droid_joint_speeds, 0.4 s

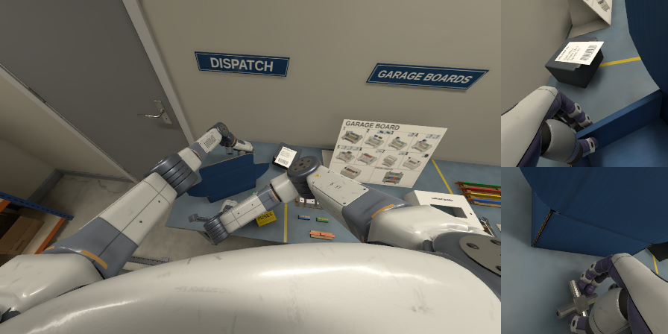R joints 52 -1 -119 88 21 -92 133, 362 54 15, 0 0 -100, 94 -35 0, 35, tips 15 20 125, 24 70 126, 6 71 125, -10 40 66, -22 39 60. L joints 57 -8 -59 16 90 -59 -69, 602 -54 69, -20 -5 -98, -23 97 0, 7, tips 15 -34 125, 21 -56 126, 4 -56 126, -12 -57 122, -28 -58 110. Torso joints 913. Base. Head -8 57. Camera 119 -9 761, 54 -7 -84, -13 -99 0

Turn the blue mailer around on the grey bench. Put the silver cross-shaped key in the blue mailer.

[0.00, 0.00, 0.00, 0.00, 0.00, 0.00, 0.00, 0.83, 0.002, 0.031, -0.008, -0.002, -0.019, -0.005, 0.000, -0.022, -0.006, 0.000, 0.000, -0.007, 0.001, 0.000, -0.006, 0.00, 0.00, 0.00, -0.01, 0.00, 0.00, -0.01, 1.00, 0.004, -0.039, -0.013, -0.002, 0.024, -0.005, 0.000, 0.001, -0.002, -0.001, 0.008, -0.001, 0.000, 0.014, 0.000, 0.000, 0.000, 0.000, 0.000, 0.00, 0.00]
